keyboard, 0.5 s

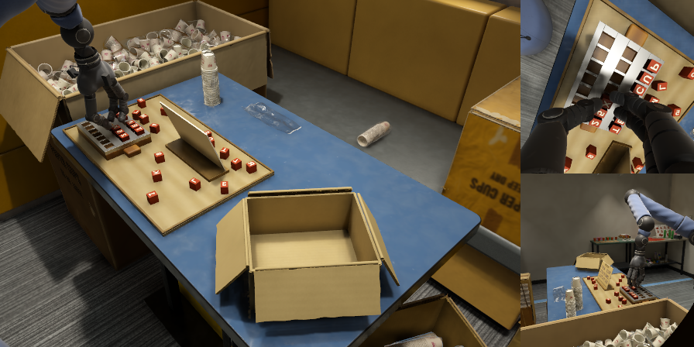R -424 661 1083, 9 99 8, 43 -11 90, 14, tips 0 -19 176, 15 13 176, -15 22 179. Base. Camera 1492, 0 62 78, 100 0 0

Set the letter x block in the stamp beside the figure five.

> d14 r2 w17 k1 j3 z8 thumb 0 -4 1 index 0 9 2 middle 0 1 -1
